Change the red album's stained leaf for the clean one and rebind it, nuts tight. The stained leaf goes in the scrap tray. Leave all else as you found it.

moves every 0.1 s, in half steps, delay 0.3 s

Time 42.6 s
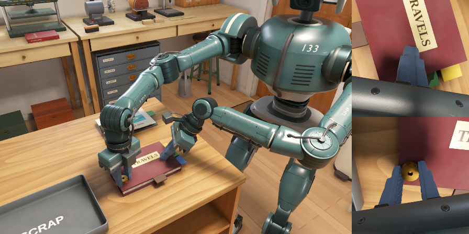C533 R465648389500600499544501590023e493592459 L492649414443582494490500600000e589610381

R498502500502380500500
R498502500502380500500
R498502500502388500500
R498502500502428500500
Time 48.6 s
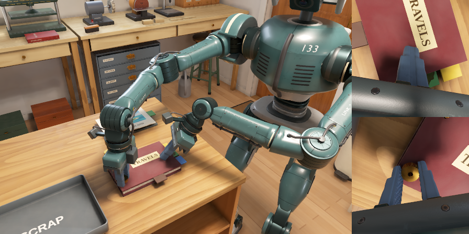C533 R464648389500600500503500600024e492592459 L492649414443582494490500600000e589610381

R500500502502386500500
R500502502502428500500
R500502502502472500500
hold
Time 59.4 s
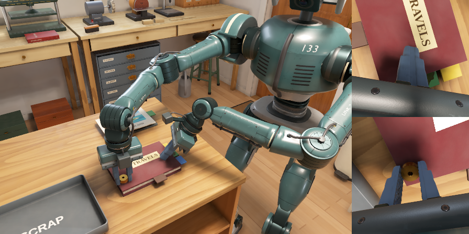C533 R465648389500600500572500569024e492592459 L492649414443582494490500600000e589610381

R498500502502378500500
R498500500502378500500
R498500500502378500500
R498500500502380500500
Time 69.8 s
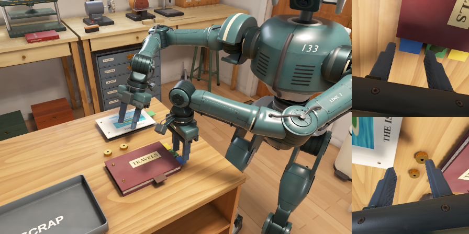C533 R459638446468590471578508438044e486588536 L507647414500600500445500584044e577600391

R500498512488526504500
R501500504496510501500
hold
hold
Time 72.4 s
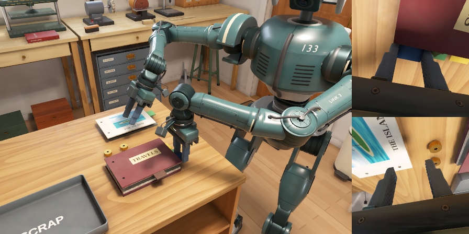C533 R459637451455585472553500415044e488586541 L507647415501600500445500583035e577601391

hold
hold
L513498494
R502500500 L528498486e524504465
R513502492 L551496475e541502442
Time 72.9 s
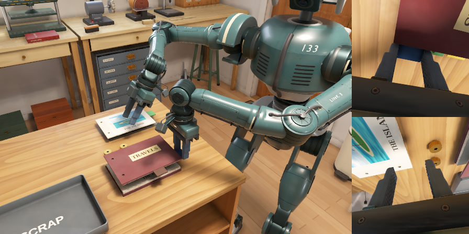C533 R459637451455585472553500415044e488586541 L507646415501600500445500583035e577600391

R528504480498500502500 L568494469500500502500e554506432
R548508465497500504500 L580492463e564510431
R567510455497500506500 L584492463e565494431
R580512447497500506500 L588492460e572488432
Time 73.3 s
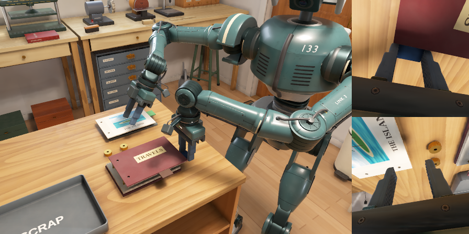C533 R461637450455585472553500415044e487588539 L515645411500600500445500583035e585601380

R585514442495500507500 L588492460
R589516440495500507500 L588492460e579490445
R589516440495500507500 L588492460e584478447
R581512445497500506500 L588492460e585480454
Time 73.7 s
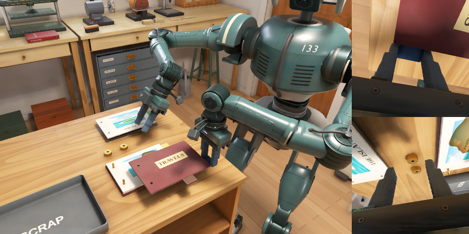C533 R475639440451582469553500415044e483596527 L533644403500600500445500583035e600600366

R570510452497498506500 L586492460
R552508463497498504500 L580492463
R535508475498500502500 L572494466
R517504490 L555494475
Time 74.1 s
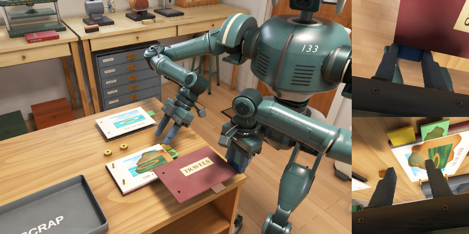C533 R493642427447578467553500415044e483607507 L551642395500600500445500583035e618597357

L536496483
R500500500 L517498492
hold
L500498500
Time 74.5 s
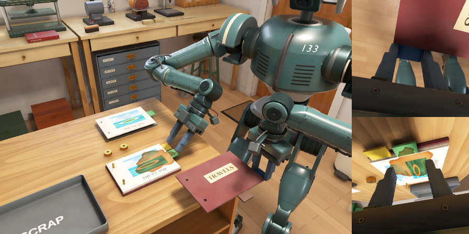C533 R499643423446577466553500415044e484610501 L565641388500600500445500583035e631596353

hold
R498502500 L500498500498500502500
R496512501
R494524503e499500508
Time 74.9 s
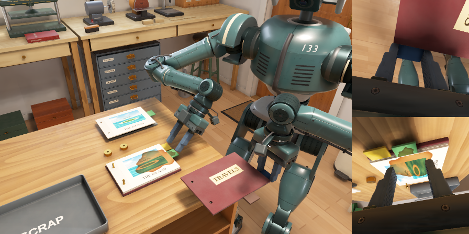C533 R499644423446577466553500415044e484610501 L566641388500600500445500583035e632596353

R494528503
R496524503
R500520502
R500516500
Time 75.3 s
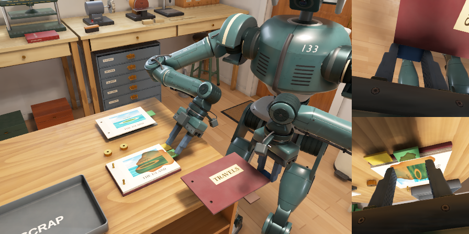C533 R498647423446577466553500415044e484610503 L567641388500600500445500583035e632596353

hold
hold
R500500500500500500476
hold
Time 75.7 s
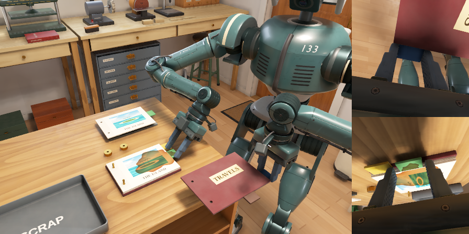C533 R498651423446577466553500415044e484612503 L567641388500600500445500583035e632596353

hold
hold
hold
hold
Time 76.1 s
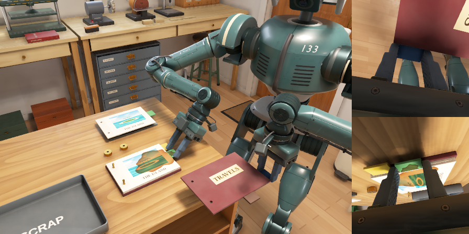C533 R498651423446577466553500415035e484612503 L566641388500600500445500583035e632596353

R500490500
R500478500
R500470500
R500470500498500502500
R500472500
R500476500
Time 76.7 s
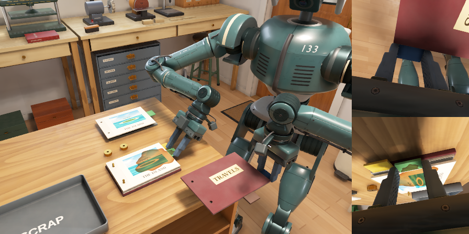C533 R498647423446577466553500415035e484610503 L566641388500600500445500583035e632596353

R500484500
hold
hold
hold
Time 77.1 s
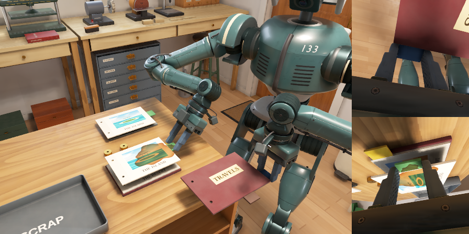C533 R498643423445576466553500415035e483609502 L566641388500600500445500583035e632596353

R486492488
R470484472
R447480452
R431482436
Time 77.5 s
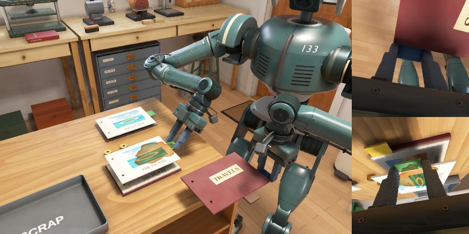C533 R497642423445576466553500415035e483609502 L567641388500600500445500583035e632596353

R418488426e496482468
R411496419498498502500e499484462
R411502419e502488455
R408502417
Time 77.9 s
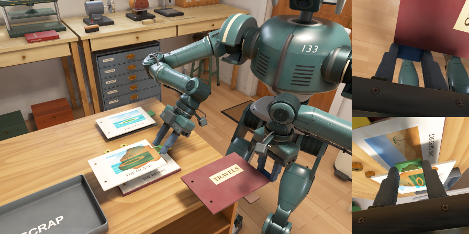C533 R483638410446577466553500415035e482605497 L567641388500600500445500583035e632596353

R408502417
R408500417500498502500
R408500417
R408500417
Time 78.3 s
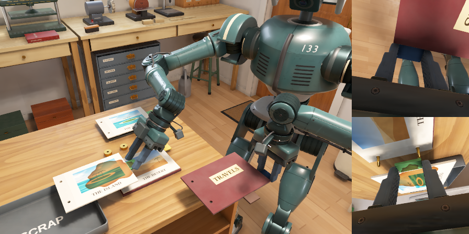C533 R462639391446577466554500416035e483603486 L566641388500600500445500583035e632596353

R417502424
R426500431
R443498447
R459498463498498502500
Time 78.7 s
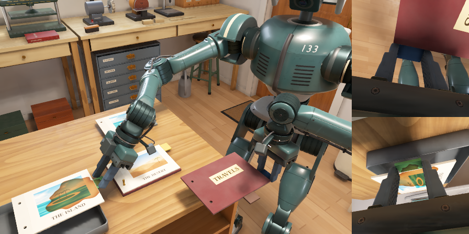C533 R445639376447577466554500416035e489600469 L566641388500600500445500583035e632596353

R475500479
R491500491498500502500
hold
hold
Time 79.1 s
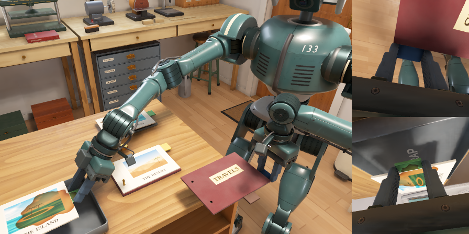C533 R436639368447577465555500417035e496596456 L566641388500600500445500583035e632596353

R502518500
R502538498
R504554497
R504554497
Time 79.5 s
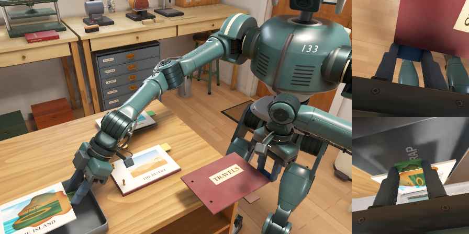C533 R436642367446576464555500416035e496596455 L566641388500600500445500583035e632596353

R502544498
R500530500500500500510
R500514500500500500509
R500504500
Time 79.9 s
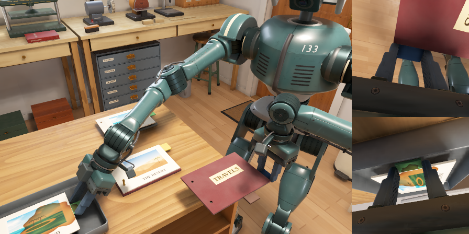C533 R436651367446576465555500416035e500600453 L566641388500600500445500583035e632596353

hold
hold
hold
hold
hold
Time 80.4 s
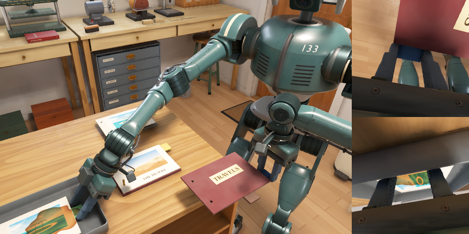C533 R436652367446576464555499416045e500601452 L567641388500600500445500583035e632596353

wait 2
R500486500
R500466500
R501438504
R504428514502500500500
R511448539502500498500
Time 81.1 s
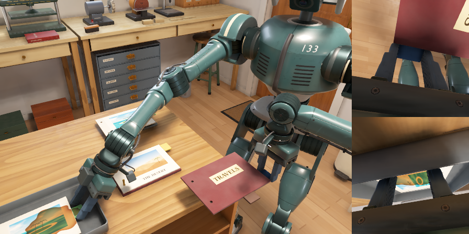C533 R436651367446576464555500416044e499600453 L566641388500600500445500583035e632596353

R521474564503500496500
R528494587503500494500
R533498600503500494500
R537502612505502493500
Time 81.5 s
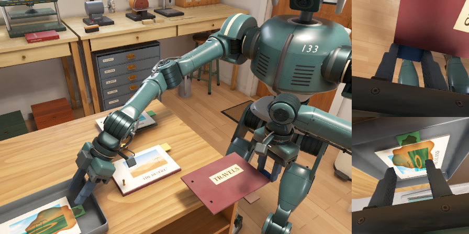C533 R438639372447577465555500416044e490598465 L567641388500600500445500583035e632596353

R540502616505502491500
R537502614505500491500
R537502614505500491500
R537502614505502491500
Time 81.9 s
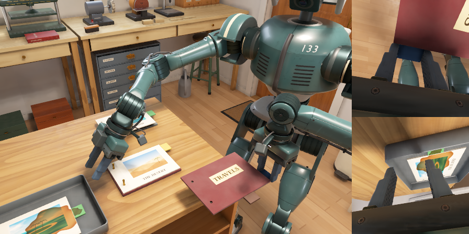C533 R445638393449580467554500416044e482600489 L566641388500600500445500583035e632596353

R537502614505502491500
R537502614505500493500
R537502614505500493500
R537502614505502491500
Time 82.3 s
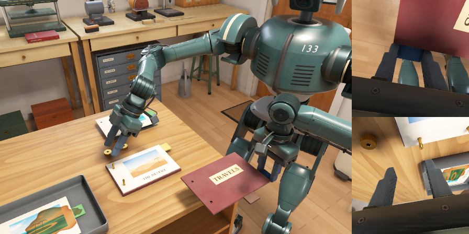C533 R453638417454583470554500416044e480599511 L566641388500600500445500583035e632596353

R537500614505502491500
R537500614505500491500
R537500614505500491500
R537502610505502491500
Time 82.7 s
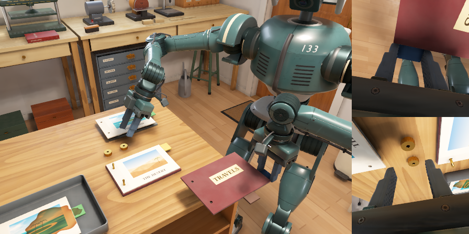C533 R461638441457586473553500415044e485591534 L566641388500600500445500583035e632596353

R536502604503502494500
R530506591503500496500
R524512575e557450549
R520516558502500498500
